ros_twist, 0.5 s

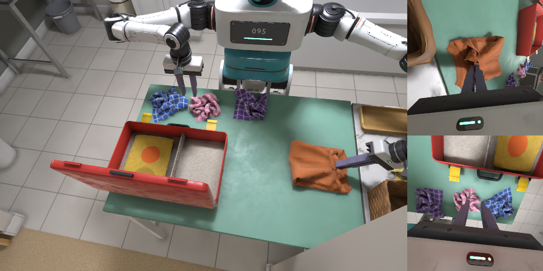R 325 -236 172, 0 0 -100, 0 -100 0, 33. L 491 344 47, 0 -66 -75, 1 -75 66, 4. Base. Camera 932 14 932, -48 -18 -86, -19 98 -9

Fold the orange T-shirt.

right_twist: {linear: {x: 0.000, y: 0.000, z: 0.000}, angular: {x: 0.00, y: 0.00, z: 0.00}}
right_gripper: {position: 0.033}
left_twist: {linear: {x: 0.001, y: 0.012, z: -0.009}, angular: {x: -0.03, y: 0.00, z: 0.00}}
left_gripper: {position: 0.004}
cmd_vel: {linear: {x: 0.000, y: 0.000}, angular: {z: 0.000}}
